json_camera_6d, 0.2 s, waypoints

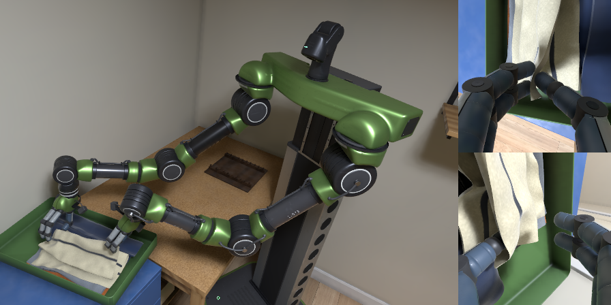R -598 281 1040, -32 93 -16, -18 -22 -96, 40, tips 0 -29 145, 12 28 147, -12 28 146. L -368 299 983, -58 77 26, 28 -11 95, 0, tips 0 8 147, 12 -8 148, -12 -7 148. Base. Camera 939, 13 -84 -52
{"right": {"position": [-0.598, 0.281, 1.040], "rotation": [0.930, 0.283, -0.236, -0.176, -0.222, -0.959], "gripper": 0.040, "thumb": [0.000, -0.029, 0.145], "index": [0.012, 0.028, 0.147], "middle": [-0.012, 0.028, 0.146]}, "left": {"position": [-0.368, 0.299, 0.983], "rotation": [-0.764, -0.627, 0.155, 0.285, -0.112, 0.952], "gripper": 0.000, "thumb": [0.000, 0.008, 0.147], "index": [0.012, -0.008, 0.148], "middle": [-0.012, -0.007, 0.148]}, "base": [0.000, 0.000, 0.000]}

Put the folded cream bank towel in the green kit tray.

{"right": {"position": [-0.602, 0.280, 1.041], "rotation": [0.926, 0.291, -0.239, -0.178, -0.221, -0.959], "gripper": 0.040, "thumb": [0.000, -0.030, 0.145], "index": [0.012, 0.029, 0.146], "middle": [-0.012, 0.028, 0.146]}, "left": {"position": [-0.368, 0.299, 0.983], "rotation": [-0.764, -0.627, 0.155, 0.285, -0.112, 0.952], "gripper": 0.000, "thumb": [0.000, -0.019, 0.131], "index": [0.012, 0.015, 0.136], "middle": [-0.012, 0.016, 0.136]}, "base": [0.000, 0.000, 0.000]}
